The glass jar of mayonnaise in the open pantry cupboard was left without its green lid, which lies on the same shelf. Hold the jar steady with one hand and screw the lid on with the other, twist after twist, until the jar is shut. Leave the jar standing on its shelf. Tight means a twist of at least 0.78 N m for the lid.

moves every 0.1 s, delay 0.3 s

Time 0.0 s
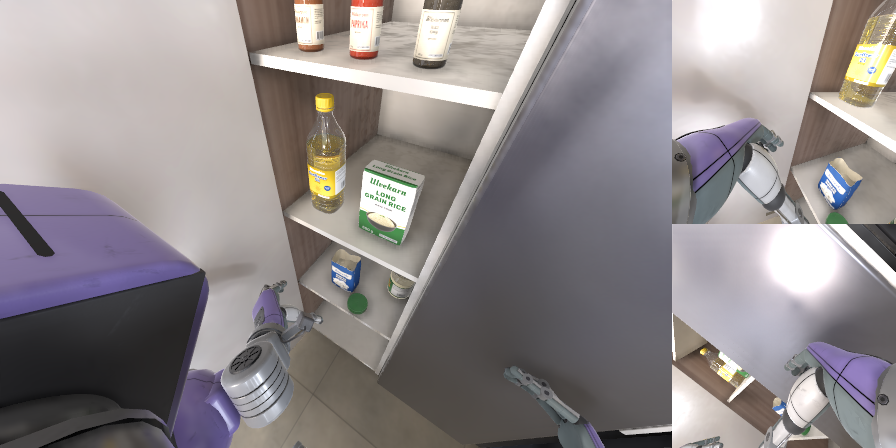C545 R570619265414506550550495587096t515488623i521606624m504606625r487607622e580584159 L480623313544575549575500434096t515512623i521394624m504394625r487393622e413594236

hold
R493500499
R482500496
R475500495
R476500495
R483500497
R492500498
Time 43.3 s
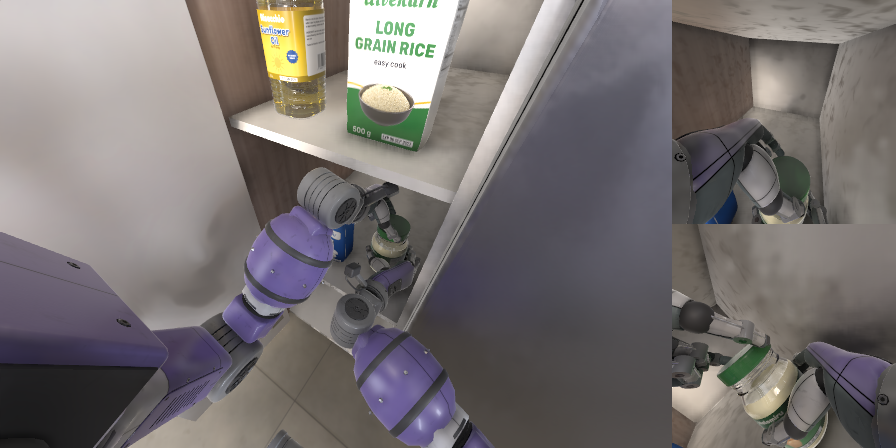C545 R532616343497531595600500503074t515502625i520591625m504591625r487591621e549597236 L531593343560580496494500400044t516495624i515415626m506455563r490457556e457602281

L500504500
L500503500
hold
hold
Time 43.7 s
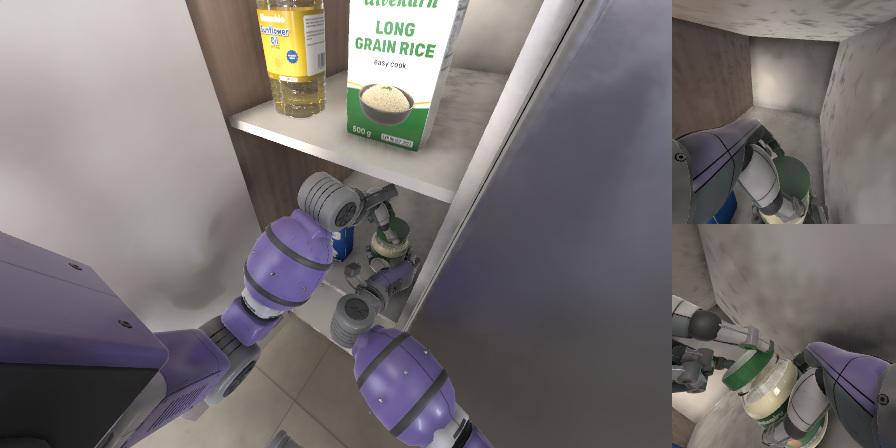C545 R532616343497531595600500503074t515502625i520591625m504591625r487591621e549597236 L531595343560580497494500400044t515495624i515414626m506455563r490457556e456603280

Rt502549490r501492500 L500500501500506500500t500481499i501520498
L501500502500512500500t500479499i501521498
L501500503500518500500
L501500503500523500500
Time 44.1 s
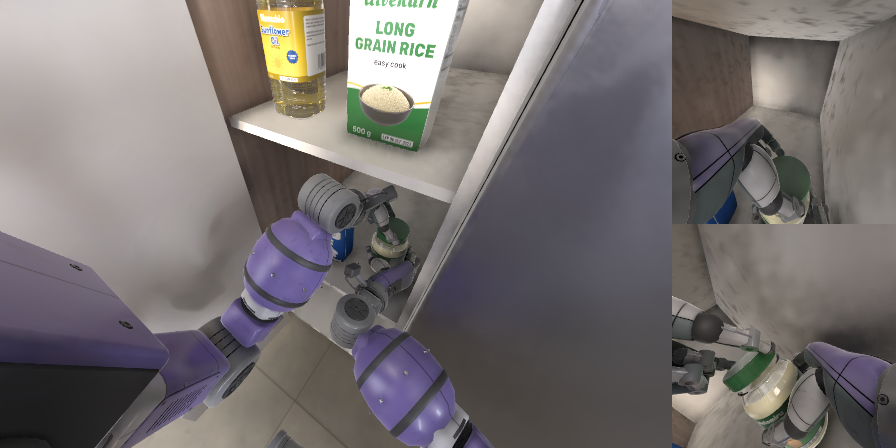C545 R532616343498531595600500503074t515502625i520591625m504591625r487591621e549597236 L531595343560580494489500401044t516495624i515415625m506455563r490457556e455602280

L501500503500525500500
L501500503499526500500
L501500503499526500500
L502500503500526499500
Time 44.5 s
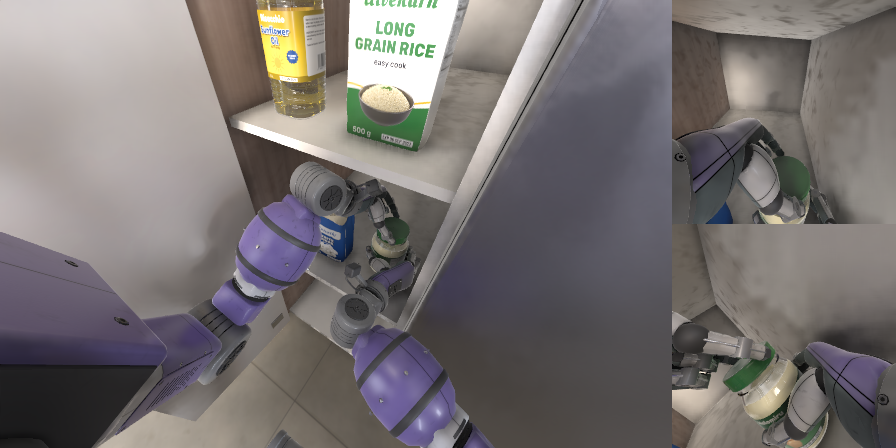C545 R532616343498531595600500502074t515502625i520591625m504591625r487591621e549597236 L532595343555580478463500407044t516495625i515415625m506455563r490457556e450599288

L502500502500526499500
L502500502500525500500
L502500502500525500500
L502500502500526500500
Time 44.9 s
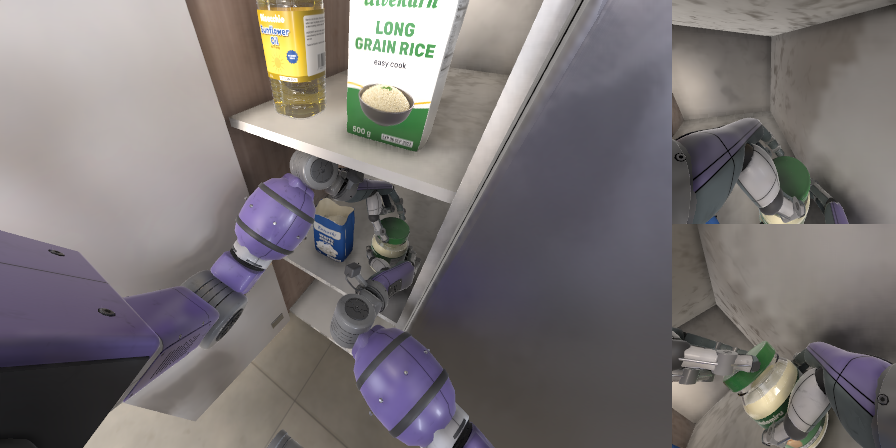C545 R532616343498531595600500502074t515502624i520591625m504591625r487591621e549597236 L532595343542580457428500430044t516495625i515415625m506455563r490457556e449592298

L502500501500526500500t498479499i502521498
L503500501500525500500
L503500501500525500500
L503500501500525500500
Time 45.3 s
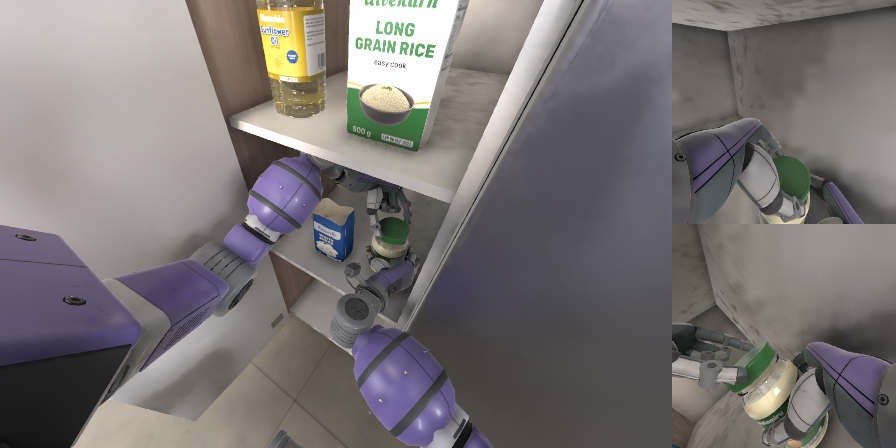C545 R532615343498531595600500502074t515502624i520591625m504591625r487591621e549597236 L532595343526580446410500457044t516495625i515415625m506455563r490457556e454584307

L503501500501525500500
L503501500501524500500
L503500500500521500500
L502500500500515500500t499484500i502515499
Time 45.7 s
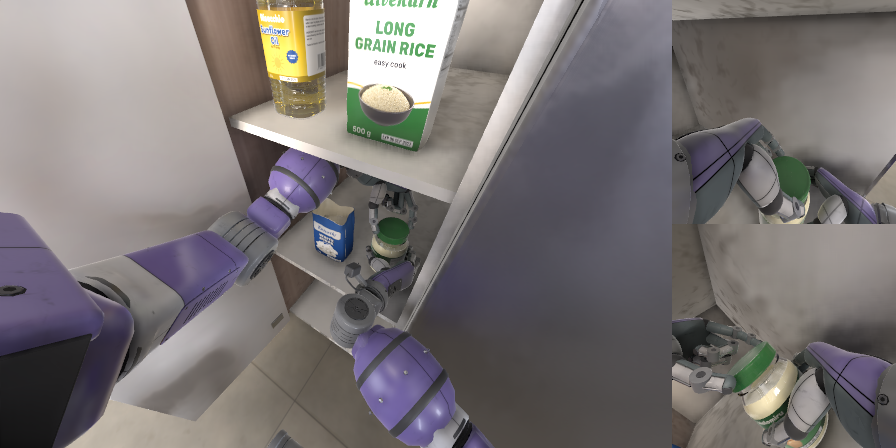C545 R532616343498531595600500502074t515502624i520591625m504591625r487591621e549597236 L532595343506580440400501491044t516495625i515415626m506455563r490457556e464574314

L500503501t499495500i500505500
L499505502t500501500i500499500
L499504501501499501500i500499500
L500504501501496501500t498502500i499499500
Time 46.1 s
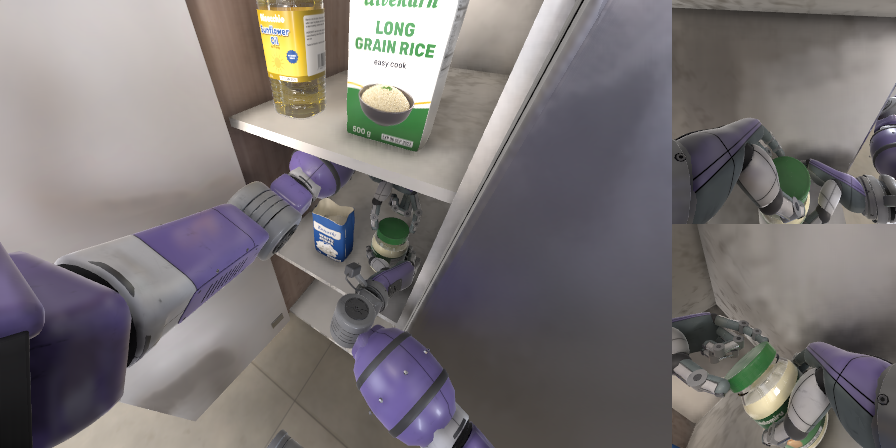C545 R532616343498531595600500503074t515502624i520591625m504591625r487591621e549597236 L532595344493580440401501513046t517496625i516414626m506455563r490457556e473566318

L499503500501490499500t498502500i499499500
L497501500502483497500t499505500i500493500m500500502r500501502
L496500500502475497500t499505500i500493500m500501506r500501505
L496500499502469497500t500502500i500495500m500500506r500501505
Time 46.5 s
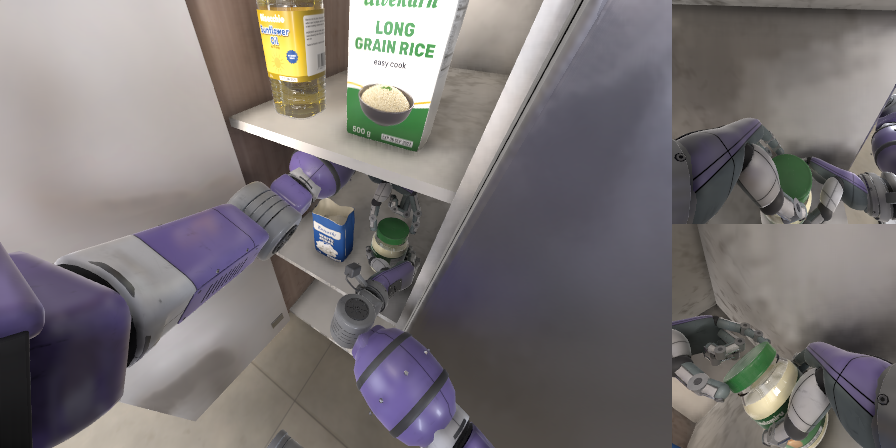C545 R532616343497531595600500503074t515502624i520591625m504591625r487591621e549597236 L533596344496580441400501507049t516498625i515412625m506455563r490457556e470568317

L496500498502467498500t500499500m500500506r500501506
L496499498502467498500m500500505r500501505
L497499498502468498500m500501504r500501504e476527471
L497500497501468499500m500500503
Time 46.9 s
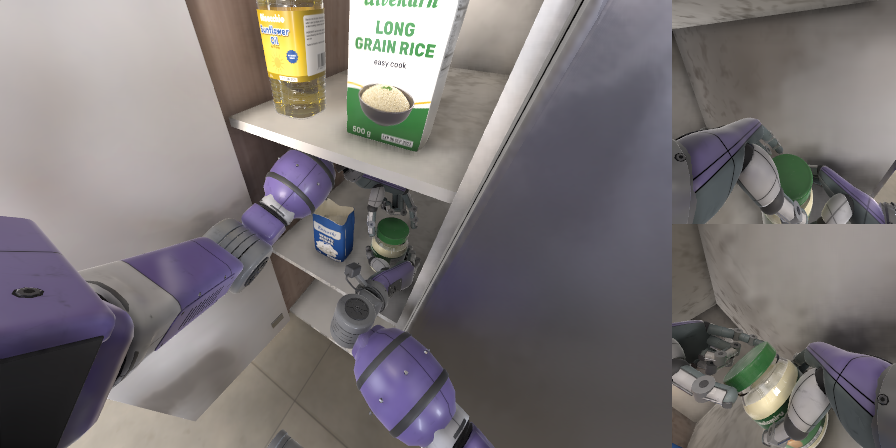C545 R532615343497531595600500503074t515502624i520591625m504591625r487591621e549597236 L532597344525583450408505462055t515501625i515405626m506456570r490459562e455583308

L498500497500469500500r500500501
L499500497499469500500m500500501r500500501
L499500497498469500500
L499500497497469499500e510518472
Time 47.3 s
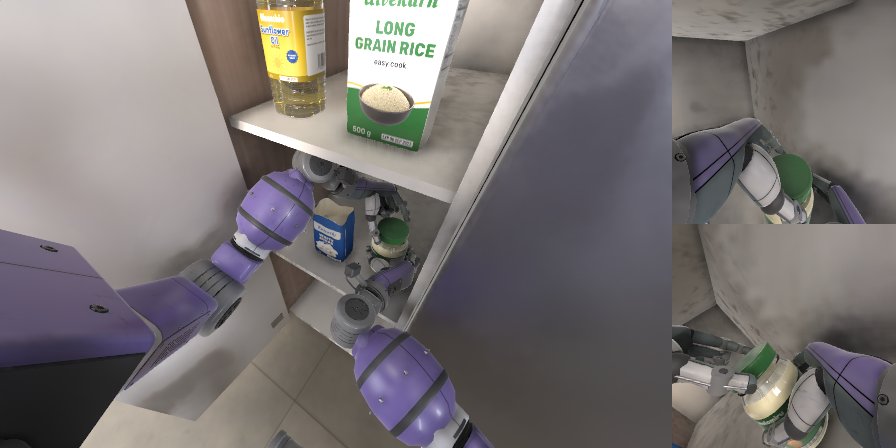C545 R532615343497531595600500503074t515502624i520591625m504591625r487591621e549597236 L531596343545583467434507425055t515501625i515405626m506456574r490460565e447593296

L499500498497470499500
L499501498497472499500t500498500i500502500
L499501498497476499500t500496500i500508500
L500501498496483499500t500496500i500504500
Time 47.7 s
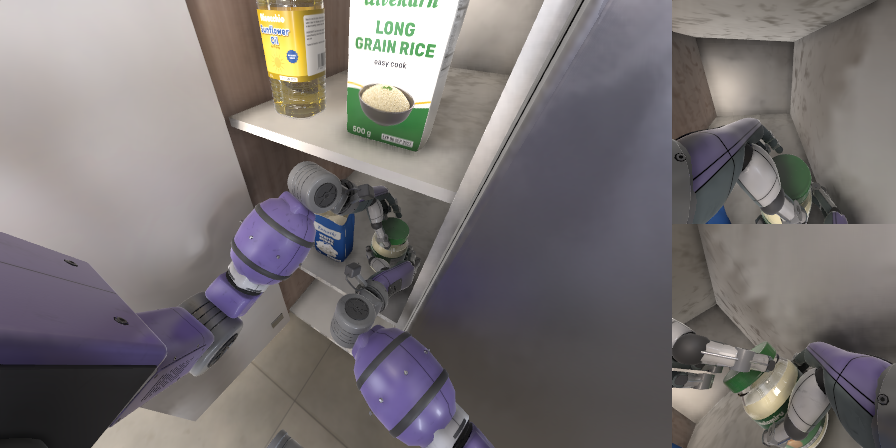C545 R532615343497531595600500503074t515502624i520591625m504591625r488591621e549597236 L531596343557581487473504404055t515501625i515405626m506456574r490460566e449600285

L500501499497490499500t500496500i500504500
Lt500496500i500504500
Lt500496500
Lt500498500i500502500
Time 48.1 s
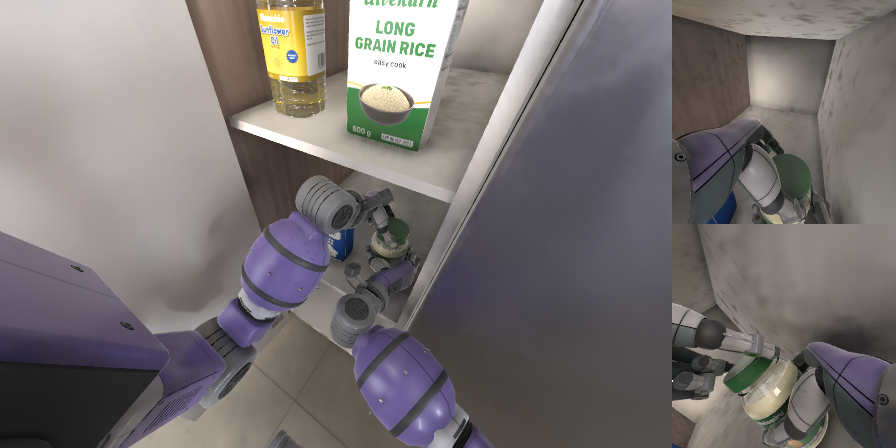C545 R532615343497531595600500503074t515502624i520591625m504591625r487591621e549597236 L531596343560580497494500400047t515496625i515412626m506456574r490460566e455603279

L500500500500502501500t500490500i501509500m500500498r500500498
L500500501500506500500t500482499i501517499m500500497r500500497
L501500502500511500500t500480499i501520499m500500497
L501500502500518500500t500478498i501521498m500500497r500500497
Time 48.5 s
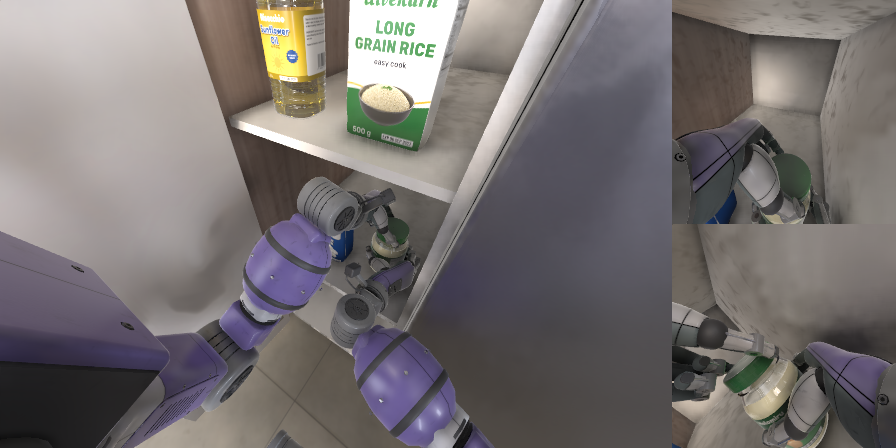C545 R532615343497531595600500503074t515502624i520591625m504591625r488591621e549597236 L531596343560580496494500400045t515495624i515413626m506456574r490460566e455603279

L501500503500523500500i502521498m500500497r500500497
L501500503500525500500m500500497
L501500503500525500500m500500497r500500497
L501500503500525500500t500482499i502517499m500500497
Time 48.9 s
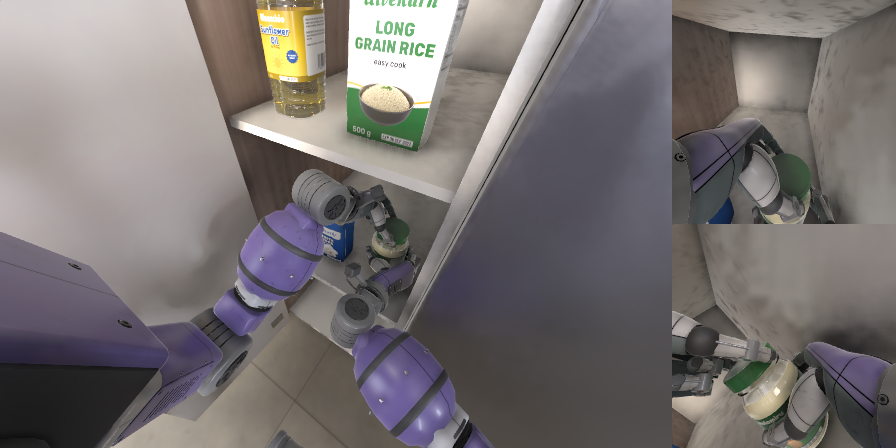C545 R532615343498531595600500502074t515502624i520591625m504591625r487591621e549597236 L531596343556580480467500406043t516494624i515415625m506456569r490460561e451600285

L502500503500525499500m500500497r500499497
L502500502500525499500t499482499m500500497
L502500502500525500500t499481499i501518499r500499498
L502500502500525500500t499480498i501519498m500499498r500499499
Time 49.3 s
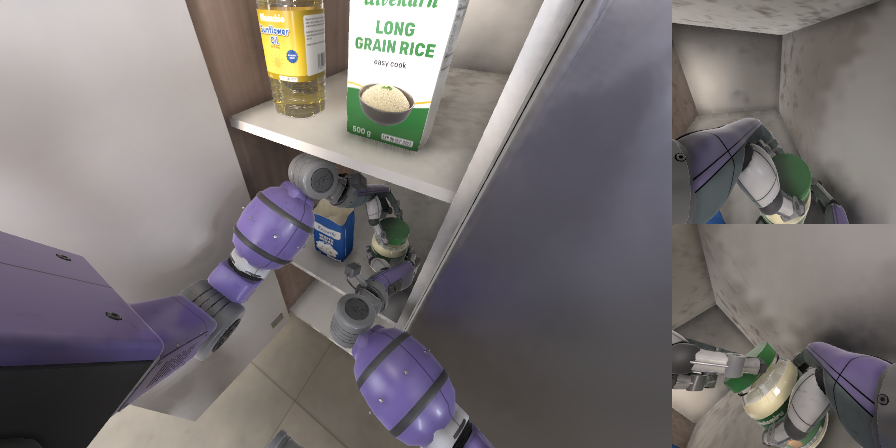C545 R532615343498531595600500502074t515502624i520591625m504591625r487591621e549597236 L532597343548580464439500421043t516494624i515415625m506456566r490459558e448594295

L503500502500525500500r500499499
L503500502500525500500t500479498i502520498r500499499
L503500501500525500500t500480499i502518499
L503500501500525500500t500483499i502515499
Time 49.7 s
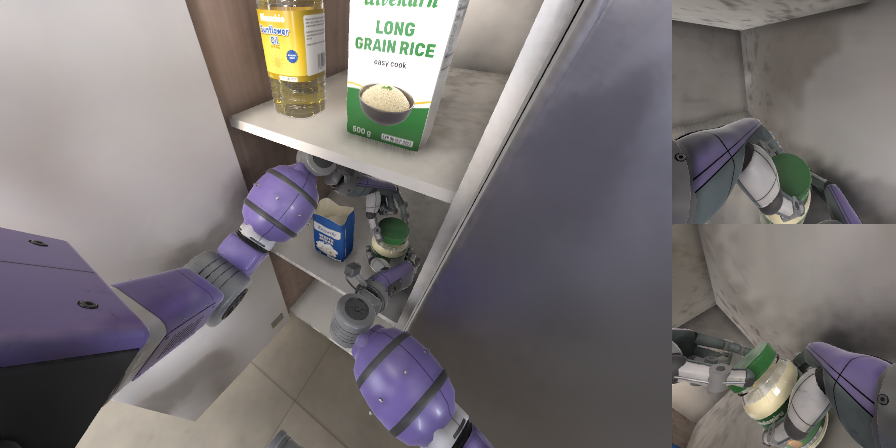C545 R532615343498531595600500503074t515502624i520591625m504591625r487591621e549597236 L532597344532580449415500447044t516494624i515415625m506455563r490458556e452587304

L503500501500525500500t499485499i501514499
L503500501501525500500t499488500i501511500
L503500500501524500500t499487500
L502500500500521500500
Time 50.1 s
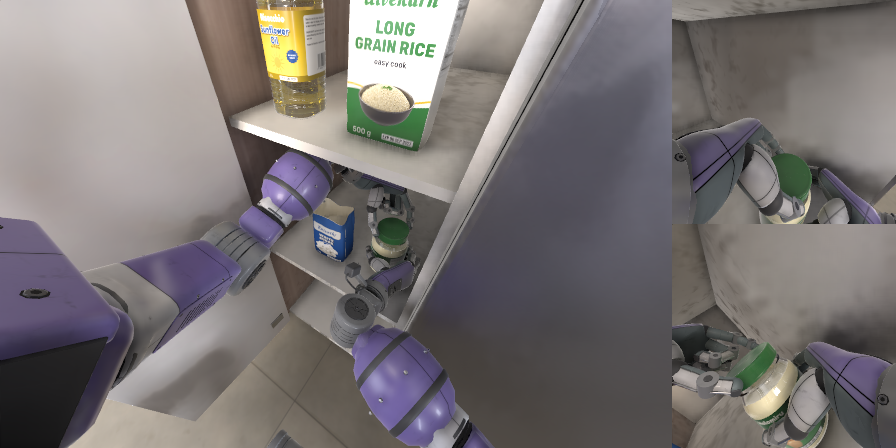C545 R532615343498531595600500502074t515502624i520591625m504591625r487591621e549597236 L532597344512580441402500481044t516494624i515415625m506455563r490457556e461578312

L502500500500515500500t499489500i501510500
Lt500497500i500504500
Lt500501500i500499500
L500500500500499500500t500501500
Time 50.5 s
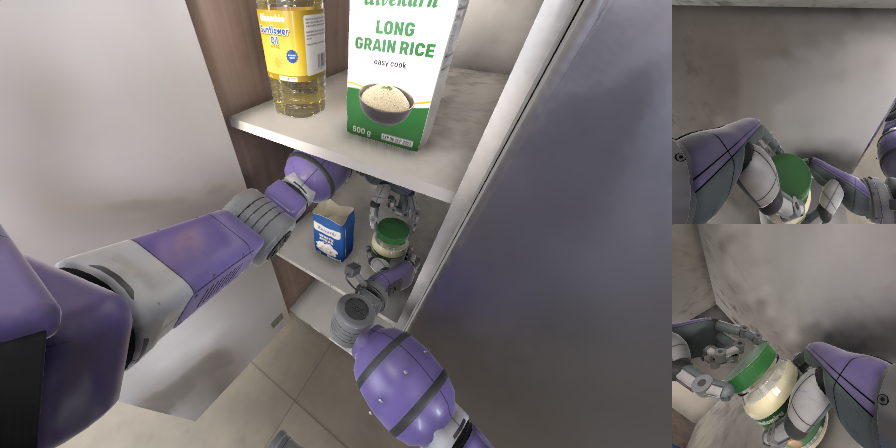C545 R532615343498531595600500502074t515502624i520591625m504591625r487591621e549597236 L532597343494580440401500510044t516494624i515414626m506455563r490457556e471567317

L500500500500496500500t500501500i500498500
L499500500501490499500t500502500i500497500
L498500500503483498500t500505500i500494500m500500502r500501502
L496501500503476497500t500505500i500494500m500501506r500501505
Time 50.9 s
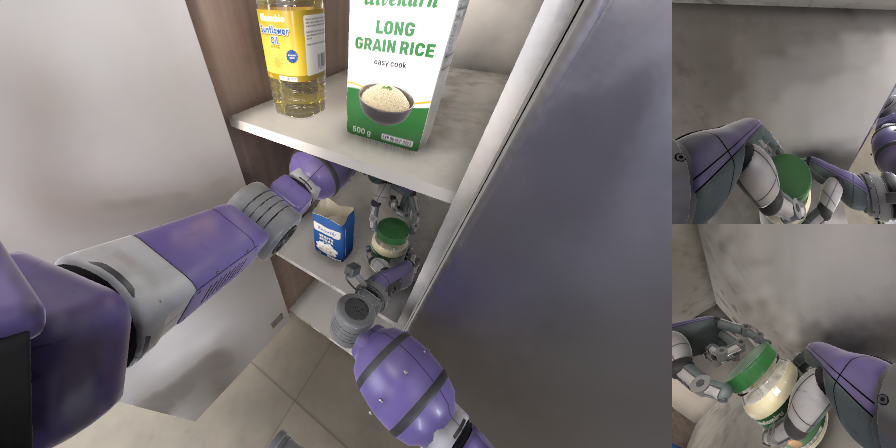C545 R532615343497531595600500503074t515502624i520591625m504591625r487591621e549597236 L532597343494580440400500510048t516497624i515413626m506455563r490457556e471567317

L495500499503470497500t499503500m500500506r500501505
L495500499502467497500t499500500m500500506r500501506
Ri500472498m501486499r499492501 L497499498502467498500t500499500m500500505r500501505
L497500498501467499500m500501504r500501504e476527470
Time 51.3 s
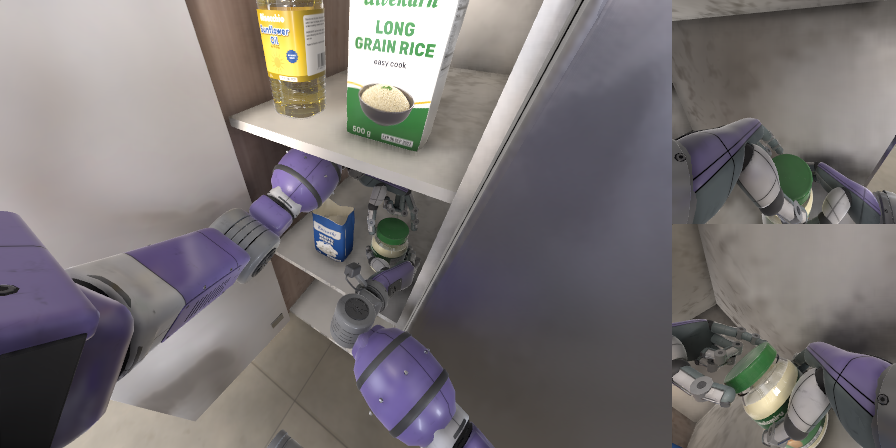C545 R532615343497531595600500503074t515502624i520591625m504591625r488591621e549597236 L532597344516582445403504477056t515502624i515406626m506456568r490458560e458580311

L498499497501468499500
L498500497500469500500m500500501r500500501
Rt502549490r500493500 L499500497499469500500m500500501r500500501
L499500497498469500500
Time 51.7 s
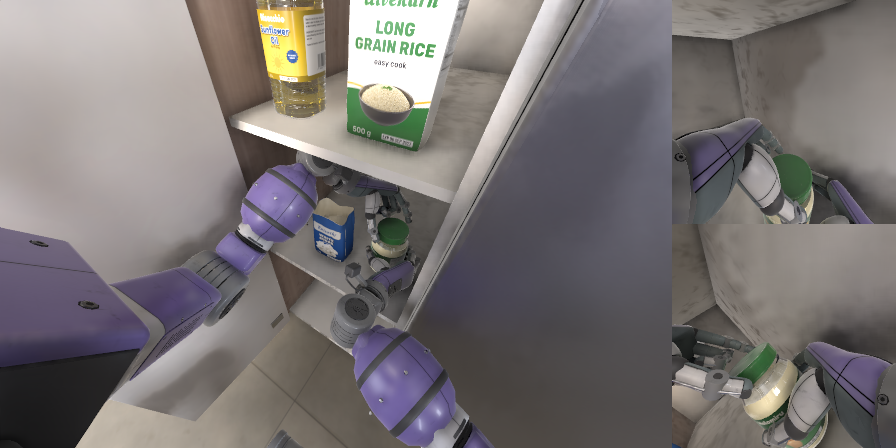C545 R532616343497531595600500503074t515502624i521591625m504591625r487591622e549597236 L531597344542583463427507432054t515501624i515406626m506457573r490460565e448591299

L499500497498470499500e509517473
L499501497497470499500
L499501497496471499500t500497500i500502500
L499501498496477499500t500494500i500504500
